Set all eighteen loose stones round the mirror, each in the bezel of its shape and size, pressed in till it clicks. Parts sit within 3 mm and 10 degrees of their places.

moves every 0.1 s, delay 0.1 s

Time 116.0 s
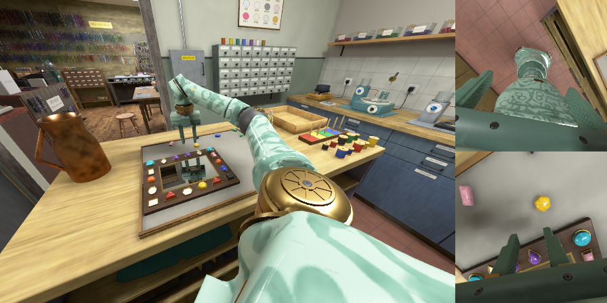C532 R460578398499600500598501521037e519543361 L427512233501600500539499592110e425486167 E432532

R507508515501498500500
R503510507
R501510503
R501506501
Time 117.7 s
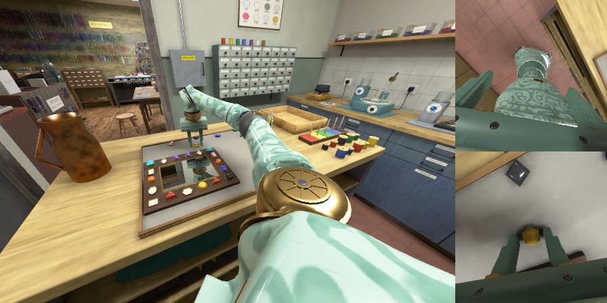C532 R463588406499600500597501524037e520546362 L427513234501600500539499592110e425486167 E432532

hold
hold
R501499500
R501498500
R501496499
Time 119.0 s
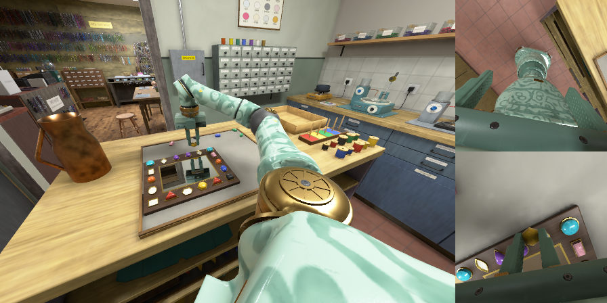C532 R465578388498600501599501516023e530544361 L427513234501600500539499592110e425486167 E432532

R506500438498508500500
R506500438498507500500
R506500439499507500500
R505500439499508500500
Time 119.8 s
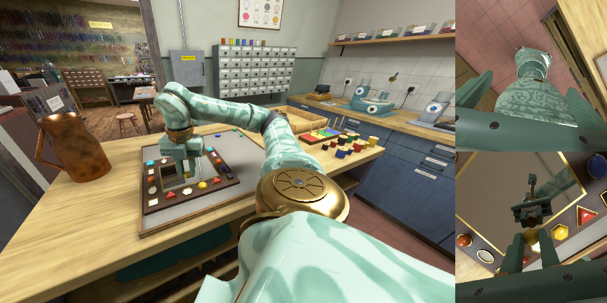C532 R469578339499600501600501495023e535545361 L427513234501600500539499592110e425486167 E432532

R501503486499502500500
R501506493
R500507496
hold
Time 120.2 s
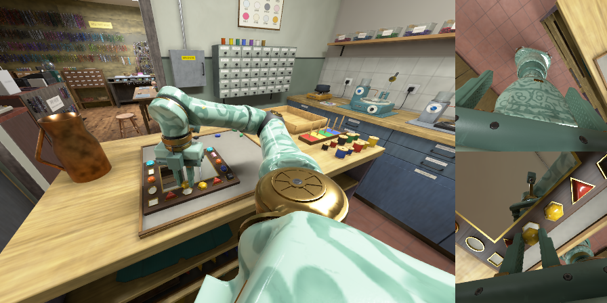C532 R470579332499600500600501492023e532546361 L427513234501600500539499592110e425486167 E432532

hold
hold
R501505500
R501510500
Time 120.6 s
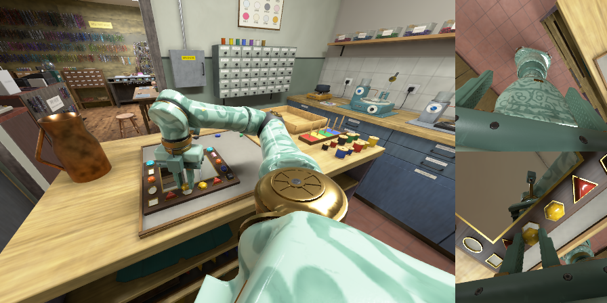C532 R469580331499600500600501492023e533546361 L427513234501600500539499592110e425486167 E432532

R501510500
R501506500
R500502500
R500500500
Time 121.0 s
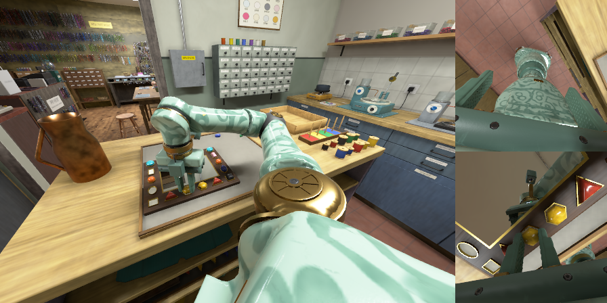C532 R470584331499600500600501492023e534547361 L427513234501600500539499592110e425486167 E432532

hold
hold
R500499500500500500510
hold
hold
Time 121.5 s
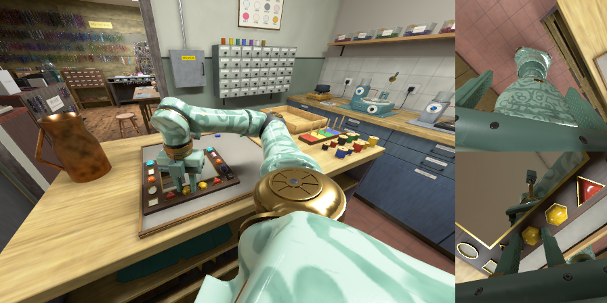C532 R470584332499600500600501492033e533547361 L427513234501600500539499592110e425486167 E432532

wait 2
R501498500
R501495500
R500491499
R500491499
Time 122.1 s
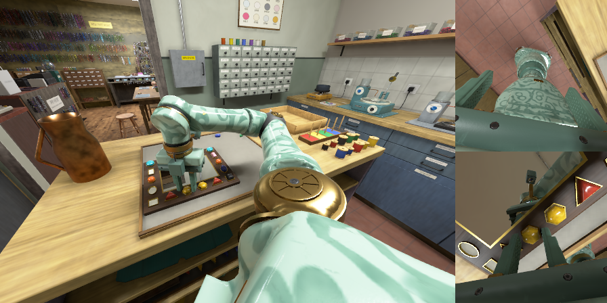C532 R470583332499600500600501492033e533547361 L427513234501600500539499592110e425486167 E432532

hold
hold
hold
R500499500500500500468
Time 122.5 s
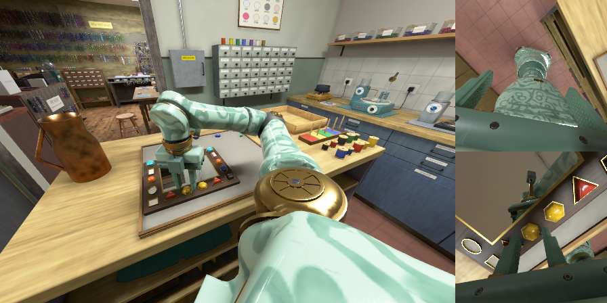C532 R470581331499600500600501492033e533546361 L427513234501600500539499592110e425486167 E432532

hold
hold
hold
R501501500
R501502500
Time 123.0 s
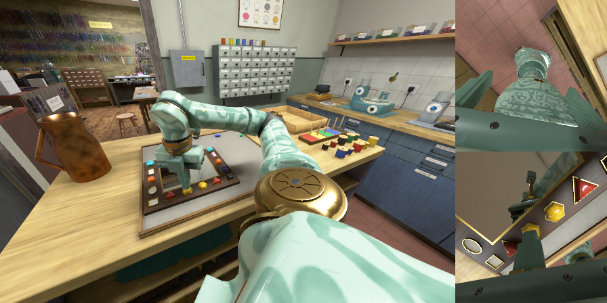C532 R470581332499600500600501492000e533546361 L427513234501600500539499592110e425486167 E432532

R500506499
R500512499
R501514500
R500514500
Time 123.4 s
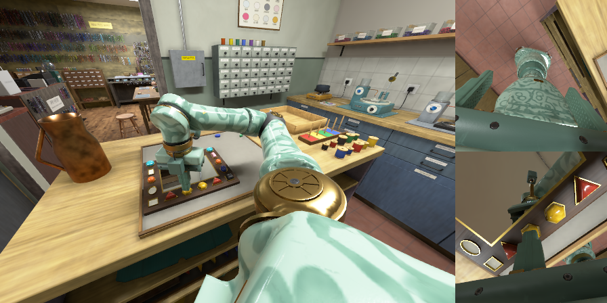C532 R469582332498600501600502492000e533547361 L427513234501600500539499592110e425487168 E432532

R500511500
R500505500
R500502500
hold
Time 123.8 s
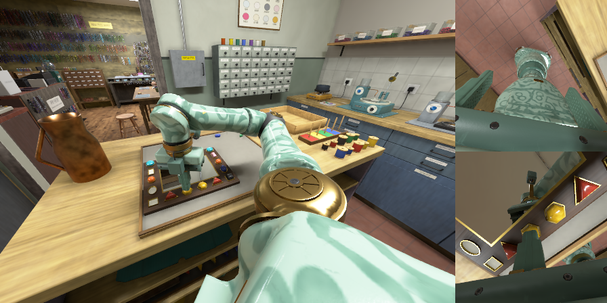C532 R470582332499600500600501492000e533547361 L427513234501600500539499592110e425487167 E432532

hold
R503496503500502500540
R507489508500505500540
R513482515500511500526
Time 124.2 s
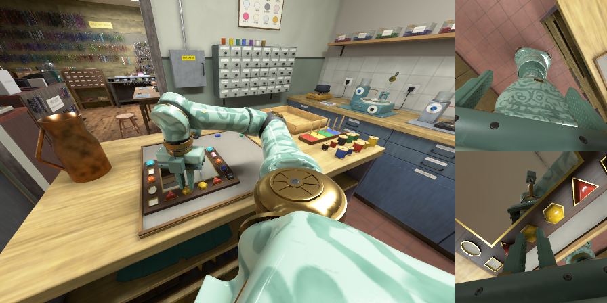C532 R471581332499600500599501490032e533546361 L427512233501600500539499592110e425486167 E432532

R517479519500514500500
R515482517500512500500
R510488511500508500500
R504495505501504500500
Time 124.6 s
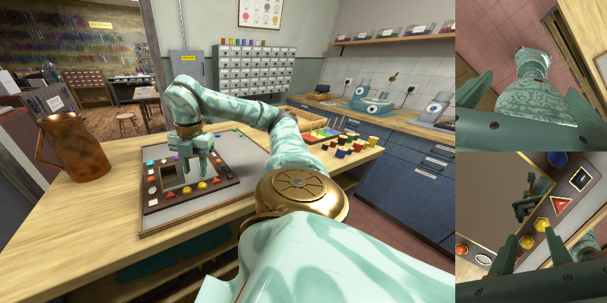C532 R476574339499600500596501473043e541544360 L427512234501600500539499592110e425486167 E432532

hold
hold
hold
hold
B498496504
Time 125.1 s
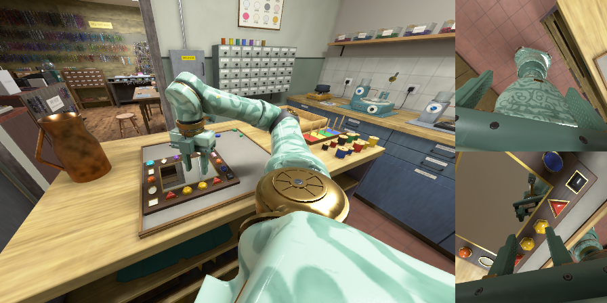C532 R477573340499600501596501471043e542543359 L427512234501600500539499592110e425486167 E432532

B494489510
B490481517
B487474523
B484468528
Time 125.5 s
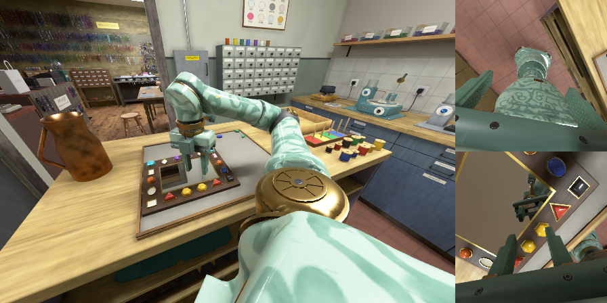C532 R477573340499600501596501471043e542543358 L427513234501600500539499592110e424486167 E432532

B483465532
B482464533
B483465532
B484467530
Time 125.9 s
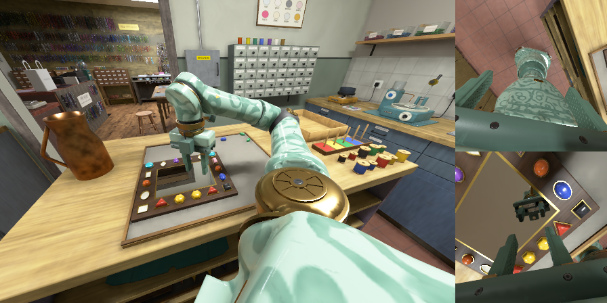C532 R477573340499600501596501471043e542543358 L427513234501600500539499592110e423486167 E432532

R500499500 B486472526
B489478520
B492485513
hold
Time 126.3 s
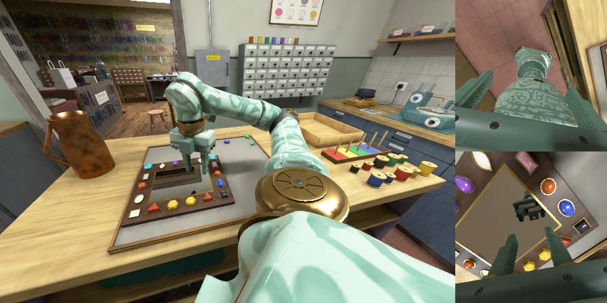C532 R477573340499600501596501471043e541543358 L427512233501600500539500592110e424486167 E432532

hold
hold
hold
hold
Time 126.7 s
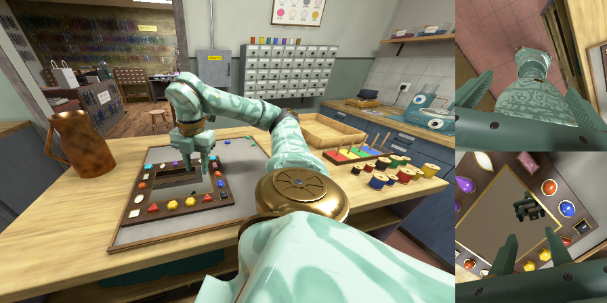C532 R477573340499600501596501471043e542543359 L427513234501600500539499592110e426486168 E432532

hold
hold
hold
hold
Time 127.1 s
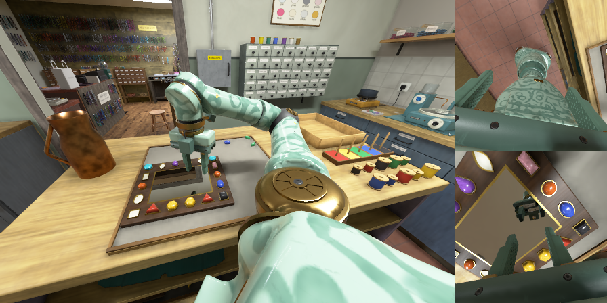C532 R477573340499600501596501471043e542543359 L427513234501600500539499592110e425486167 E432532

hold
R504500504500501500482
R509500510500502500500
R517501520500504500500
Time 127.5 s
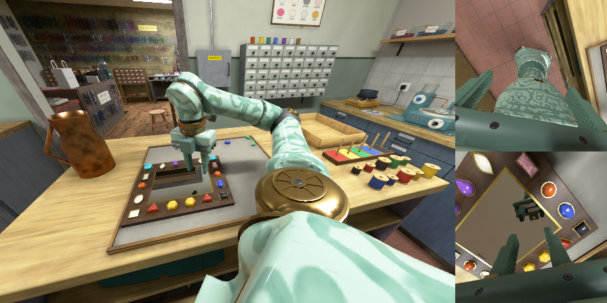C532 R478573341499600501595501470026e543543359 L427513234501600500539499592110e425486167 E432532

R524502530500505500500
R531503539500507500500
R535503544500508500500
R537503546500509500500
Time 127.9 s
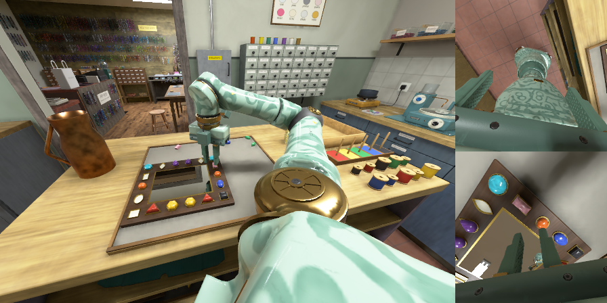C532 R488574355499600500593501462025e555541354 L427513234501600500539499592110e425486167 E432532

R537503547500509500500e528495483
R538503548501509500500e520496486
R537503548501509500500e515497489
R537503547501509499500
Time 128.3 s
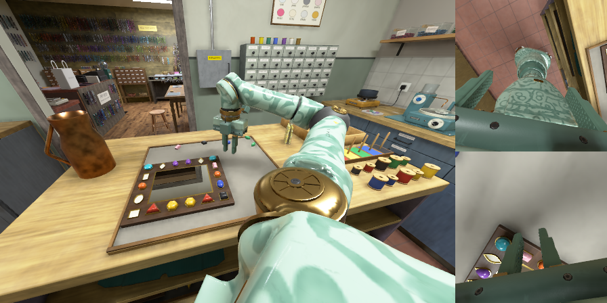C532 R504575374499600500587501451025e568538347 L427513234501600500539499592110e425486167 E432532

R537503547501509499500
R538503547501509499500
R537503547501508500500
R532503542500508500500e494500504
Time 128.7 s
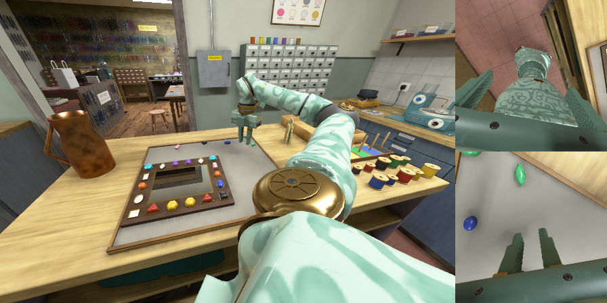C532 R520577394499600500580501440025e571536345 L427513234501600500539499592110e425486167 E432532

R527504535500507500500e492503506
R518507524501505499500
R510510514
R504511507
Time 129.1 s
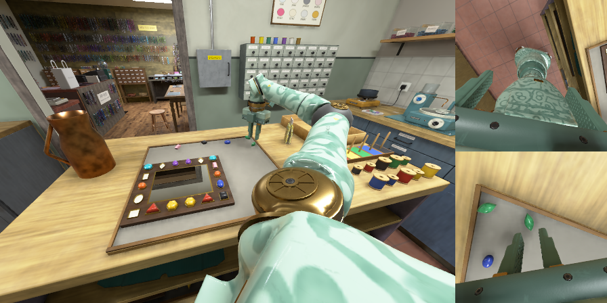C532 R530579407499600500575501433025e568536346 L427512233501600500539499592110e425486167 E432532

R502510503
R501506501500501500500
hold
hold
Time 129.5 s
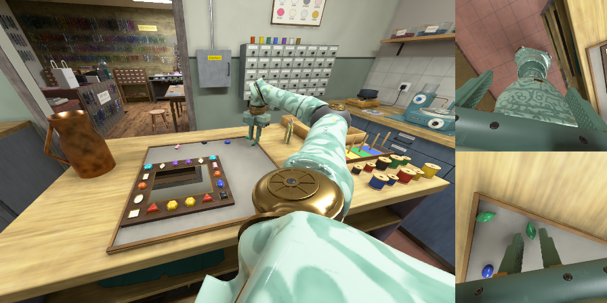C532 R531583408499600500574501433025e568537347 L427512233501600500539499592110e425486167 E432532

hold
R499506499500499500500
R499512499501498500500
R499513499501498500500
R500509499500499500500
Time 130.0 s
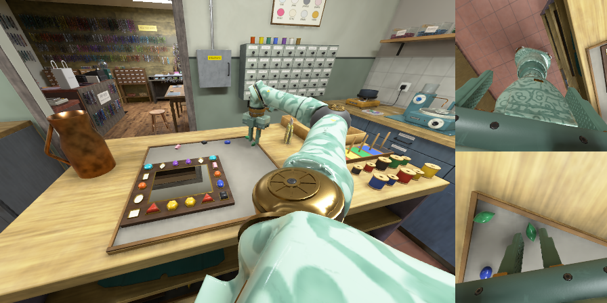C532 R531585408499600501575501434025e568538347 L427512233501600500539499592110e425486167 E432532

hold
R500501500
hold
hold
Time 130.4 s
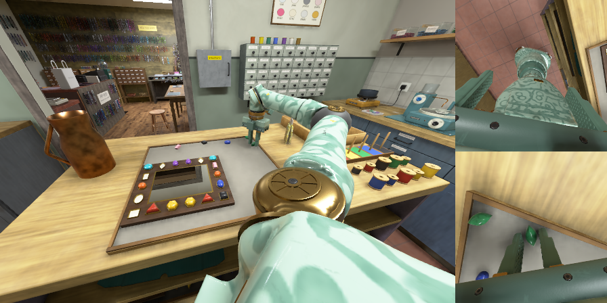C532 R530588408499600501576501434025e568539347 L427512233501600500539499592110e425486167 E432532

R500500499500500500476
hold
hold
hold
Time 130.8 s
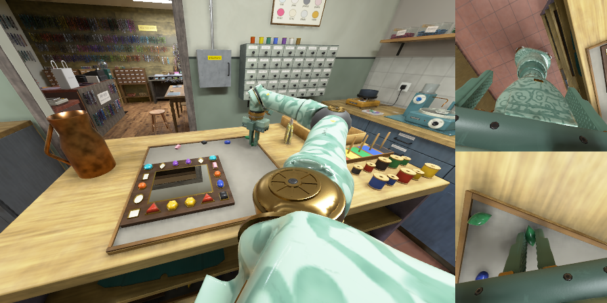C532 R530588408499600501576501434014e568539347 L427512233501600500539499592110e425486167 E432532

R500499500
R500497500
R499492499500499500500
R495481496500497500500
R489473492500494500500
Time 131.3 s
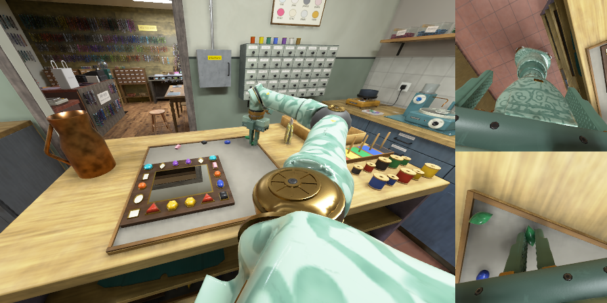C532 R530586408499600500576501435014e568538347 L427512233501600500539499592110e425486167 E432532

R477477484500489500500
R465487477500484500500e495502504
R455495470500478500500
R448498466500475501500
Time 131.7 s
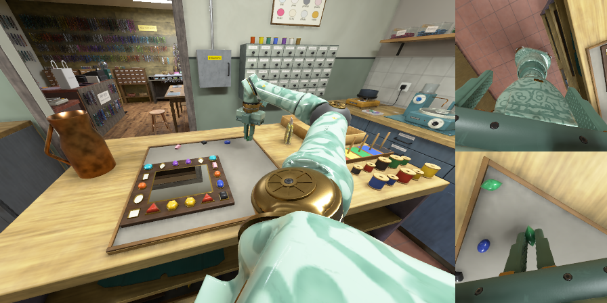C532 R521578402500600501585501447014e567536347 L427512234501600500539499592110e425486167 E432532

R446500463499473500500
R445500463499473500500
R445500463499473500500
R446500464500474501500
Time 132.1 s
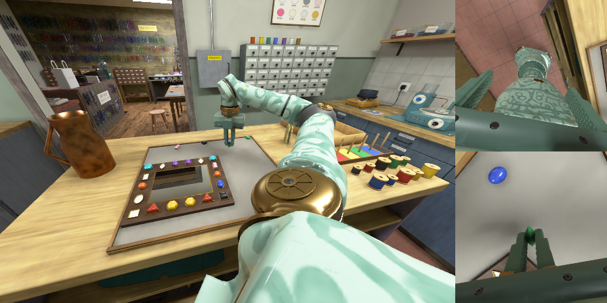C532 R499577388500600501598501482014e560538352 L427513234501600500539499592110e425486167 E432532

R452499468500477501500
R459499473499480501500
R472500481499486500500
R484501489500492500500
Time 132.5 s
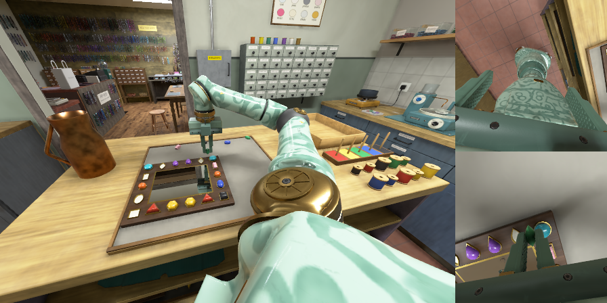C532 R479577374499600501599501516014e546543358 L427513234501600500539499592110e425486167 E432532

R492503494500496500500
R497506497
R499506499
R500503500500500501500
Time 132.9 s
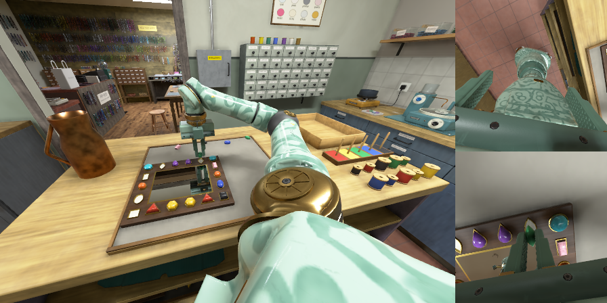C532 R474579371499600501597500524014e542545359 L427513234501600500539499592110e425486167 E432532

hold
hold
R501504500
R501509500
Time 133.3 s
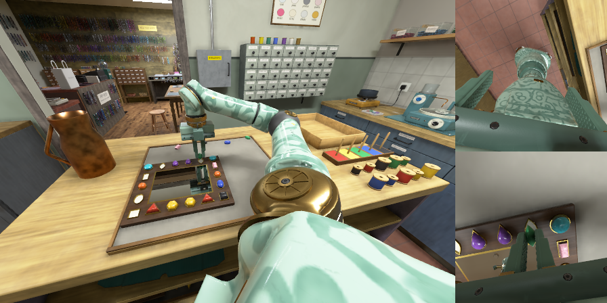C532 R474580371499600500597501524014e543545359 L427513234501600500539499592110e425486167 E432532

R501510500
R501506500
R500502500
hold
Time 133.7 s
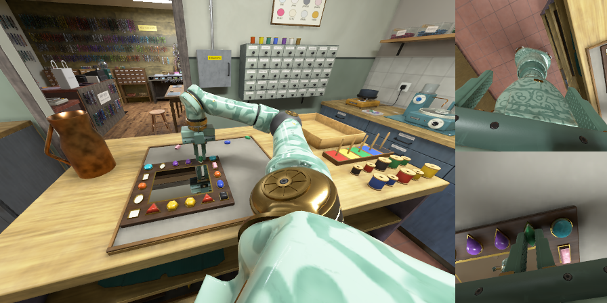C532 R474583371499600500597501524014e544545359 L427513234501600500539499592110e425486167 E432532

R500500500
hold
R501500499500500500512
hold
hold
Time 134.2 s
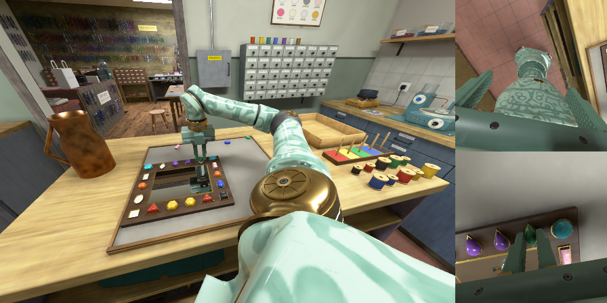C532 R474583371499600500597501524026e544545359 L427513234501600500539499592110e425486167 E432532

R500499500
hold
R500498500
R500497500
R500493500
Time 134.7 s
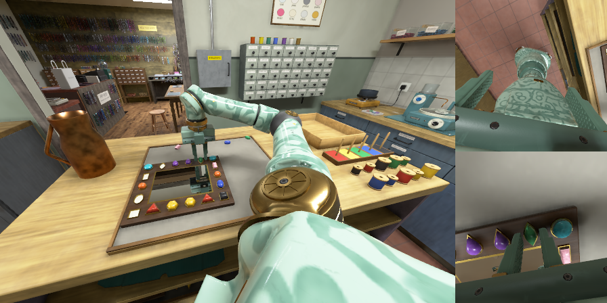C532 R474583371499600500597501524026e544545359 L427513234501600500539499592110e425486167 E432532

R500491499
R500493499
hold
hold
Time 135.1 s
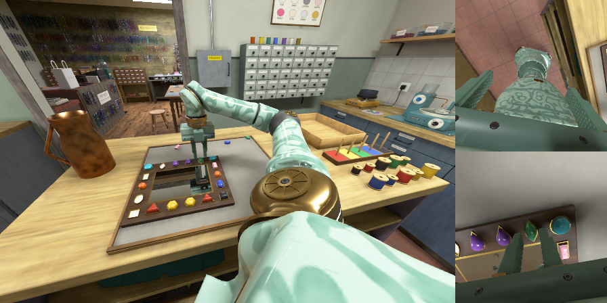C532 R474580371499600501597501524026e543545359 L427513234501600500539499592110e425486167 E432532

hold
R501500500500500500474
hold
hold
hold
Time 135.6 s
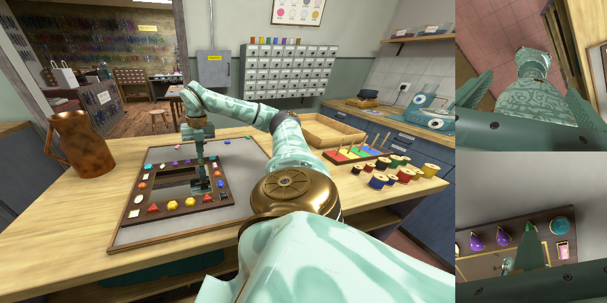C532 R474581371499600500597501524000e543545359 L427513234501600500539499592110e425486167 E432532

R500500500
R500502500
R500506500
R500512500
R500513500
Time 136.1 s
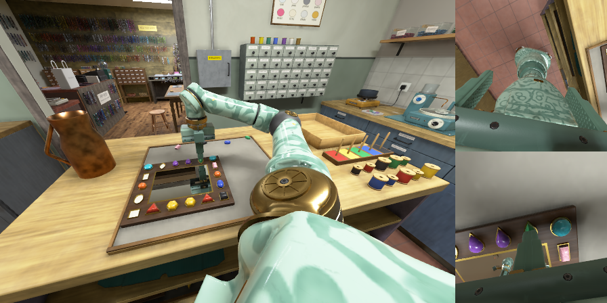C532 R474582371498600500597501524000e543545359 L427513234501600500539499592110e425487167 E432532

R500514500500500499500
R500511500
R500505500
R500502500
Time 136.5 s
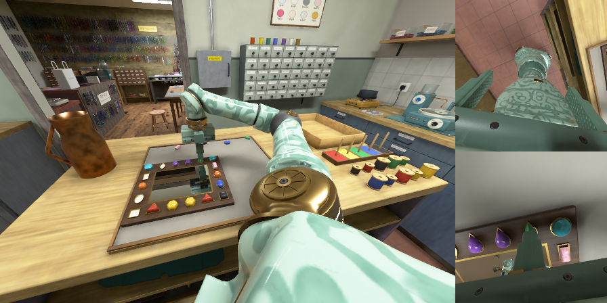C532 R474582372498600501597501524000e544545359 L426513234501600501539499592110e425487168 E432532

hold
R500501500
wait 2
R504495504500499500529
R509489510500497500500
